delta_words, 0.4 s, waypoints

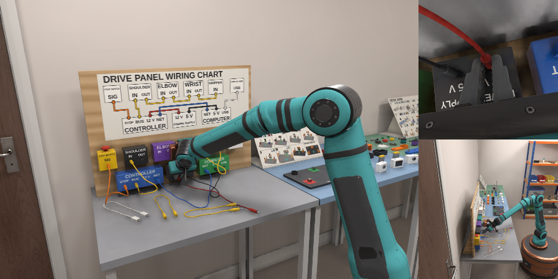R -158 458 1179, -30 68 67, -91 0 -41, 11. Camera 517, -1 24 97, 100 4 0

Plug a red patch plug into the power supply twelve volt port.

R left 3 away 5 tipaway 0 close 11
